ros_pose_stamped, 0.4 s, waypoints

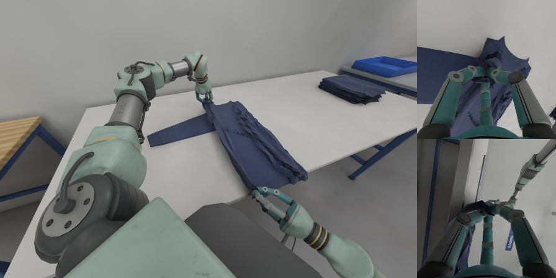R 353 67 48, 7 100 0, 29 -2 96, 0, tips 0 -4 148, 13 5 147, -3 6 149. L 643 548 103, 38 16 -91, 77 48 41, 6, tips 0 8 146, 10 -7 146, -9 -8 146. Base. Head 41 43. Camera 88 55 487, 55 47 -68, 65 -76 0
right_pose: {position: {x: 0.3532, y: 0.0674, z: 0.0482}, orientation: {x: -0.126, y: -0.696, z: -0.703, w: 0.079}}
right_gripper: {position: 0.0000}
right_thumb: {thumb_x: 0.0000, thumb_y: -0.0035, thumb_z: 0.1482}
right_index: {index_x: 0.0126, index_y: 0.0051, index_z: 0.1471}
right_middle: {middle_x: -0.0034, middle_y: 0.0060, middle_z: 0.1492}
left_pose: {position: {x: 0.6431, y: 0.5476, z: 0.1030}, orientation: {x: 0.481, y: 0.851, z: 0.169, w: 0.129}}
left_gripper: {position: 0.0058}
left_thumb: {thumb_x: 0.0000, thumb_y: 0.0081, thumb_z: 0.1459}
left_index: {index_x: 0.0103, index_y: -0.0070, index_z: 0.1459}
left_middle: {middle_x: -0.0093, middle_y: -0.0079, middle_z: 0.1458}
base: {forward: 0.0000, left: 0.0000, turn_left: 0.000}
head: {pan: 0.707, tilt: 0.750}

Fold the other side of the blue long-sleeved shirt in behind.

right_pose: {position: {x: 0.3460, y: 0.0705, z: 0.0487}, orientation: {x: -0.080, y: -0.703, z: -0.706, w: 0.042}}
right_gripper: {position: 0.0195}
right_thumb: {thumb_x: 0.0000, thumb_y: 0.0171, thumb_z: 0.1355}
right_index: {index_x: -0.0107, index_y: -0.0063, index_z: 0.1323}
right_middle: {middle_x: 0.0211, middle_y: -0.0124, middle_z: 0.1293}
left_pose: {position: {x: 0.6304, y: 0.5554, z: 0.1046}, orientation: {x: 0.482, y: 0.855, z: 0.158, w: 0.112}}
left_gripper: {position: 0.0002}
left_thumb: {thumb_x: 0.0000, thumb_y: -0.0039, thumb_z: 0.1393}
left_index: {index_x: -0.0052, index_y: 0.0030, index_z: 0.1362}
left_middle: {middle_x: 0.0052, middle_y: 0.0030, middle_z: 0.1363}
base: {forward: 0.0000, left: 0.0003, turn_left: 0.000}
head: {pan: 0.701, tilt: 0.751}
